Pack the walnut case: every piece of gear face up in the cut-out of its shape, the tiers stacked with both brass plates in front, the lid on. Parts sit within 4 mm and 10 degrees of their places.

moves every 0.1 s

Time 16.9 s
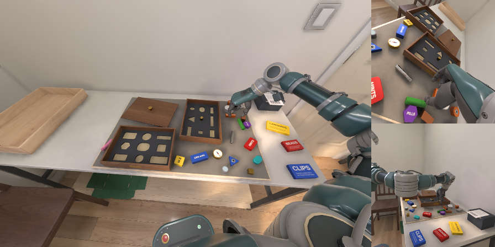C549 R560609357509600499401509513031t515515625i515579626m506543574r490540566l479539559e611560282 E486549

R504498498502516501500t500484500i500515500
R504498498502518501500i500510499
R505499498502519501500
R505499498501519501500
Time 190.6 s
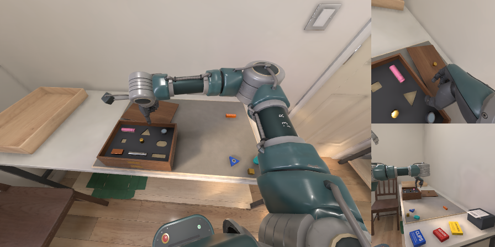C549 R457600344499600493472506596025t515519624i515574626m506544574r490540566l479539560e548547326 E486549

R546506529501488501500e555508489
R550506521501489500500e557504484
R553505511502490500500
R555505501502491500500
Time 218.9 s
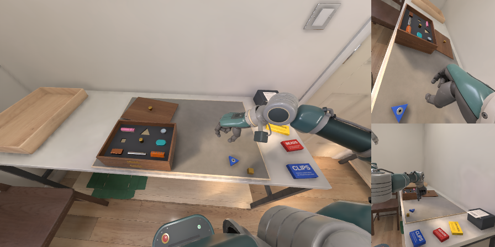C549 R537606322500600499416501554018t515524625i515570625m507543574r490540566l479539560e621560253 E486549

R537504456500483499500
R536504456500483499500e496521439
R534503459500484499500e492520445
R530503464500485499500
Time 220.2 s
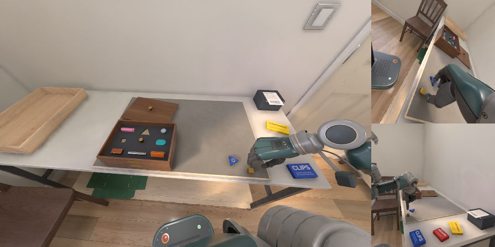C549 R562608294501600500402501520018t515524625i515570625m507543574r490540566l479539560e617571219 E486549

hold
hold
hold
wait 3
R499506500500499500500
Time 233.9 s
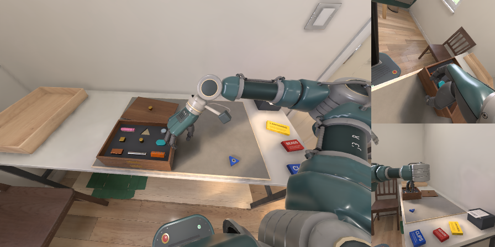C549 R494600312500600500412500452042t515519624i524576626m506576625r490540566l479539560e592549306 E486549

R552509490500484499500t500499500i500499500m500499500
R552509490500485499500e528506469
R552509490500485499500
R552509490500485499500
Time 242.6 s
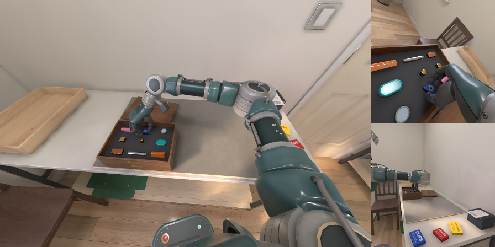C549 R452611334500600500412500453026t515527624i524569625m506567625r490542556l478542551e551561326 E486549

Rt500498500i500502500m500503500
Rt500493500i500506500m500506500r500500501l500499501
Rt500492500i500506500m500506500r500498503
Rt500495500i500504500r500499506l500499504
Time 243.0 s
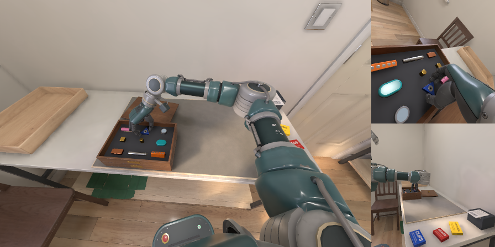C549 R452611334500600500412500453036t515522624i524574625m506572625r491541557l478541551e551561326 E486549

Ri499500500r500499504l500499504
Ri500499500m501500500r500500503l501499506
Rr500500502
Rl501499504
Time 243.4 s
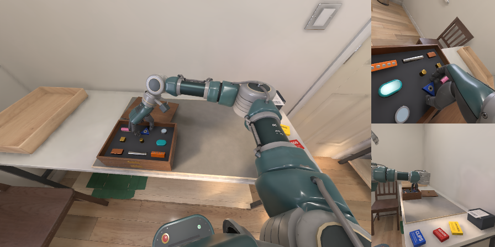C549 R452611334500600500412500453039t515520624i523574625m506574625r491540562l478540557e551561326 E486549

Rr500500502l500500502
Rr500500502
hold
R499495498r500500502
R499490498
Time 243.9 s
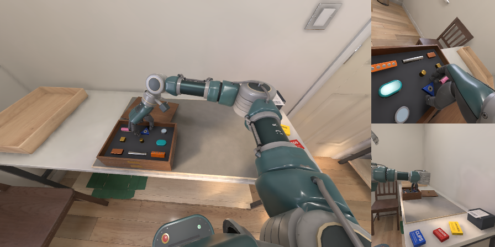C549 R452610334500600500412500453039t515520624i524574625m507574625r491540565l479539559e551561325 E486549

R499484499
R499479501
R499474509
R498472516e492486502
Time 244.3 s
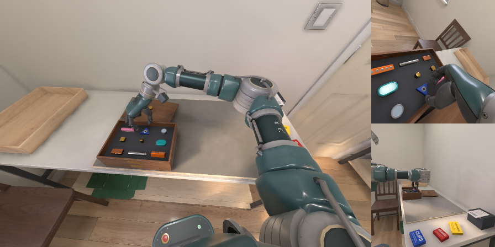C549 R452601337500600500411500453039t515520624i524574625m507574625r491540566l479539559e550558326 E486549

R498478517e491488501
R498488512
R498495506
R499498501
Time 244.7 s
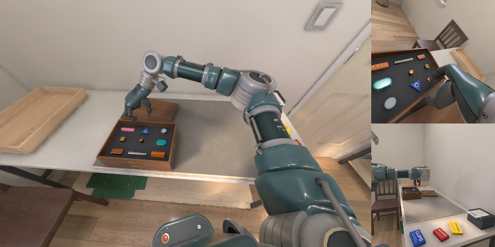C549 R451596341500600500411500453039t515520624i524574625m507574625r491540566l479539559e547554326 E486549

hold
hold
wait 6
Rt500497501i499504501m499497499
Rt500488502i497514502m499484489
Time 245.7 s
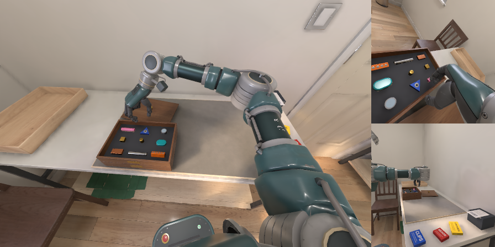C549 R451596341500600500411500453040t515519624i524575625m506573625r491540566l479539559e547554326 E486549

Rt500477501i496523501m499473471
Rt500473498i493525498m500476460
Rt500480497i494518497m501486466
Rm501497481
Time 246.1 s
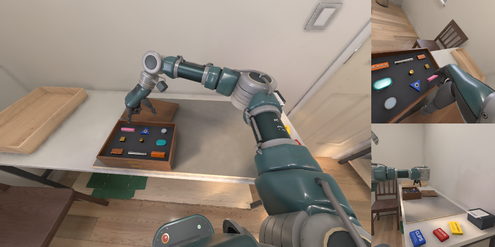C549 R451596341500600500411500453069t515490624i516604624m506544582r491540566l479539559e547554326 E486549

Rm500498492
Rm500499494
Rt500501501i499498501
R501500497499501500500t500507501i499492501m500500497
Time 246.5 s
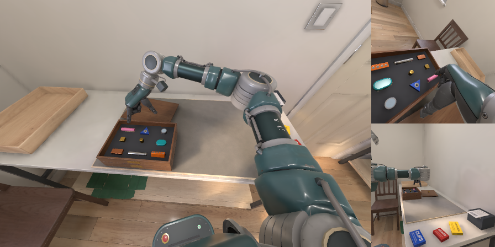C549 R451596341500600500411500454069t515489623i515603625m506543575r491540566l479539559e547554326 E486549

R502501494499502500500t501512501i500488501
R505502489497505500500t500514501i500487500
R508503484495507500500i500489500
R511503480494509499500i500495500
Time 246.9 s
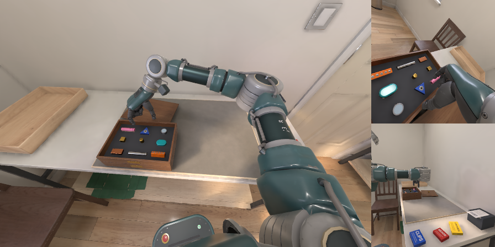C549 R454597336500600495408498461046t515504626i515587625m506543574r491540566l479539559e552555326 E486549

R512504478493510499500t500502498i500496500
R512504477493511499500t500497499i500499500e522500496
R512504476492511498500t500503500i500493500m500500499r499500499e521498495
R512503476492511498500t500501500i500499500m501500500r499500500
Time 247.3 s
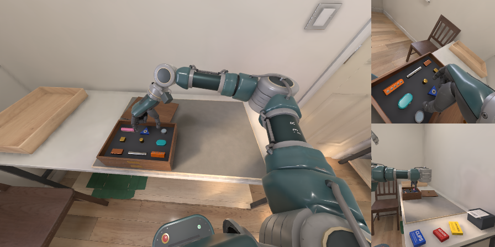C549 R460599326501599484403497476043t515505624i515582625m506543574r490540565l479539559e560555324 E486549

R512504477493511497500t500505500m500500501
R512504477493511497500t500501500i500501500m500500501
R512504477493511497500t500505500i500495500m500500499r500500499l500500499
R512505477492510497500t500502500i500501500m500500499r500500501l501500500
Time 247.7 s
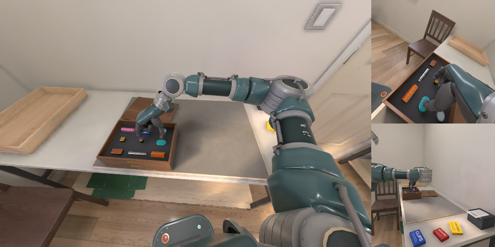C549 R464600318501597475400499491040t515507624i515582625m506543574r490540566l478539559e568555321 E486549

R512504477493510497500t500502500i500502500
R511504479493510496500m500500501r500500501e515495493
R510503481494508496500i500501500
R506502486496506498500
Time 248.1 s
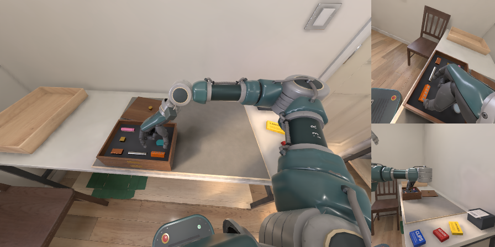C549 R470602308502593464400504505039t515510624i515584625m506543574r490540566l479539559e574553318 E486549

R504501490497504499500
hold
R500500497
hold
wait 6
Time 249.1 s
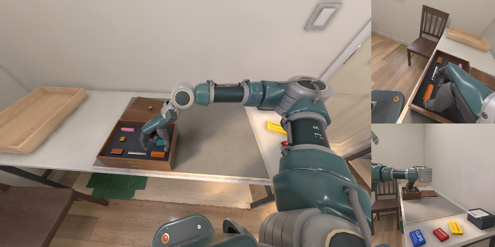C549 R471602306501593463400504508039t515510624i515584625m506543575r490540566l479539559e576553317 E486549

R499503499500500499500
R499507499
R499509499
R500508499
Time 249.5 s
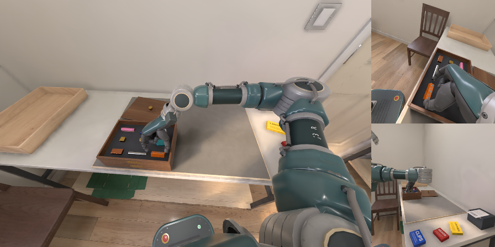C549 R471605306502593462400505508039t515510624i515584625m506543575r490540566l479539559e576554318 E486549

R500507499
R500507499
R499508499
R499509499
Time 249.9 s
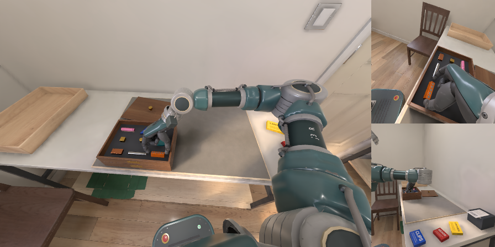C549 R471608306502593462400505508039t515510624i515584625m506543575r490540566l479539559e576556318 E486549

R499508499
R499507499501500500500
hold
R500501498
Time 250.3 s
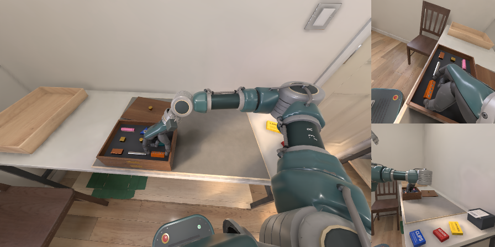C549 R470610307502593463400505508039t515510624i515584625m506543575r490540566l479539559e575557318 E486549

hold
Rt500505500i500495500
R499500499i500494500
Rt500505500m500500499r500500499
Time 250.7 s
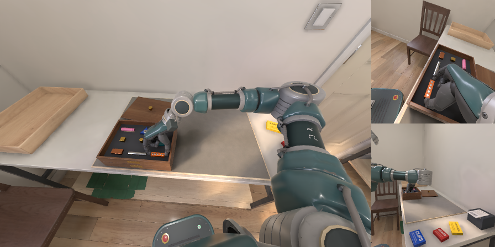C549 R471610306502593463400505508034t515513624i515580626m506543574r490540566l479539559e576557318 E486549

Rt501511499i501490499m500500497r500500497l500500498
Rt501517498i501484498
Rt501517498m500500497r500500497l500500497
Rt501518497i502482497m500500497r500500497
Rt501519497m500500497r500500497l501501498
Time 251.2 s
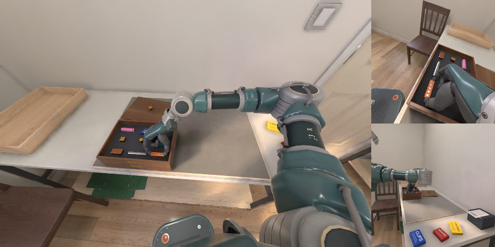C549 R471610307502593463400505508031t515515624i515578625m506544571r490540563l479540557e575557318 E486549

Rm500500497r500500497l501501498
Rm500500497r500500497l501501498
hold
R499500498501500500500m500500497r500501497l500500498
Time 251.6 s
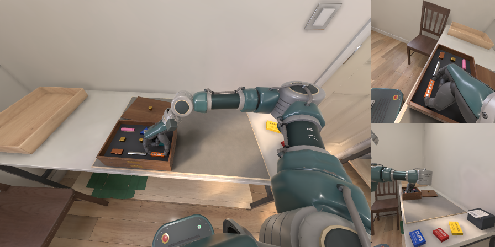C549 R471610307502593463400505508030t515515624i515578625m506544567r490540559l479541554e575557318 E486549

R499500498503500500500
R499499497507500500500m500500497l500500498
R499498496511500500500
R499498495511500499500m500501498r500501499l500501499e501487500
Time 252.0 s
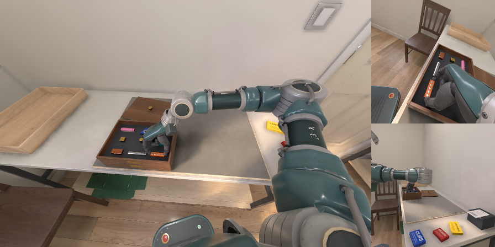C549 R470610306502596472400505508027t516518624i516576625m506544564r490541557l479541552e575555318 E486549

R500500496508500499500t501518497i502482497l500501499
R500501497505500500500
Rt500515497i501486497m500501500r500502499
R500502498501500500500t500513498i501488498
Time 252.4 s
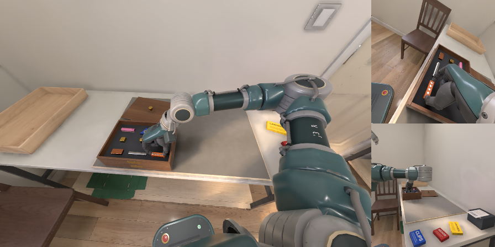C549 R470610306503598480400504509026t516519624i516575625m506545563r490542556l478542551e575552318 E486549

Rt500510498i501490498
Rt500509499i501491499r499501500
Rt500507499i500493499
hold
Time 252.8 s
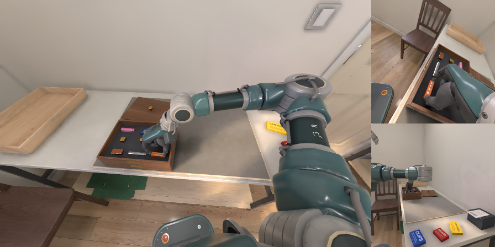C549 R470610306503598480401505509026t516519624i515575625m506545563r490543556l478542551e575552318 E486549

Rt500506499r500500501l500500501
Rm500499501
Ri501493499r500499501
Rt500503500i501496500m500500501
Rt500501500i500499500m500501499r500500499l500500499
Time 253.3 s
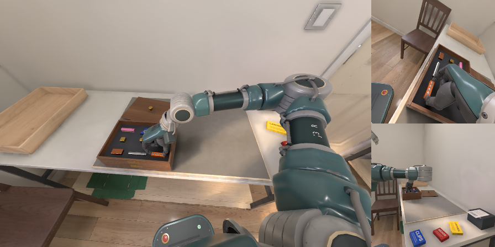C549 R470610306503598480400505509026t515519624i515575625m506544564r490542557l478542552e575552318 E486549

Rt500499500i500501500
Rt500498500i500502500
Rt500497500i500502500
Rt500496500i500502500
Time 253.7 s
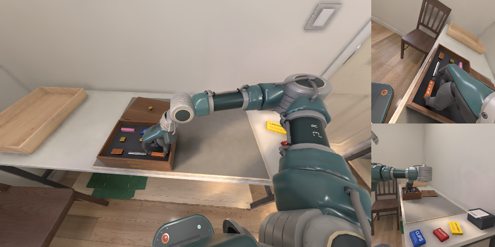C549 R470610306503598480400505509028t515519624i515578625m506545563r490543556l478542551e575552318 E486549

Rt500490500i500506500m500499504r500499502l501498502
Rt500489500i500505500m500498507r500498506l501498503
Rt500490500m500498507l501498505
Rt500494500m500499507r500499503
